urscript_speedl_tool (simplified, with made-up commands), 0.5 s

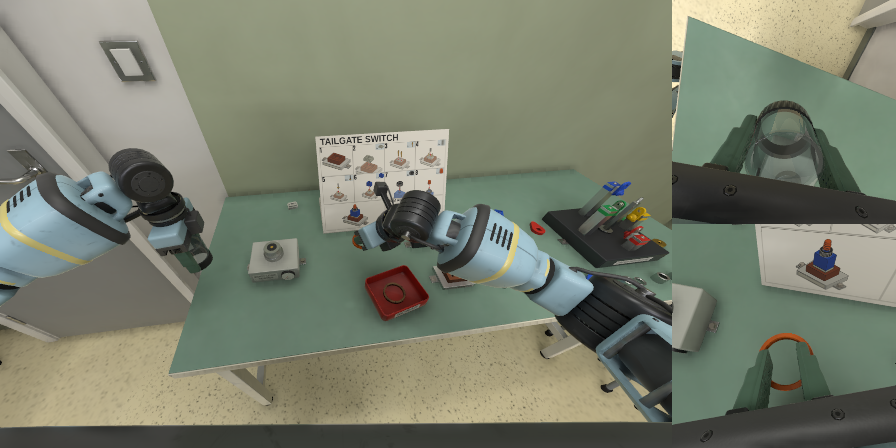R 72 446 399, -32 81 49, 84 0 55, 26. L -313 415 315, -1 100 -1, -26 1 96, 56. Base. Camera 565, 0 71 71, 100 0 0

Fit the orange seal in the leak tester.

right: speedl(in_tool([0.111, -0.202, 0.076, 0.27, 0.07, -0.33]), a=5)
right: rq_move(187)
left: speedl(in_tool([0.000, 0.000, 0.000, 0.00, 0.00, 0.00]), a=5)
left: rq_move(148)
set_base([0.000, 0.000, 0.000])
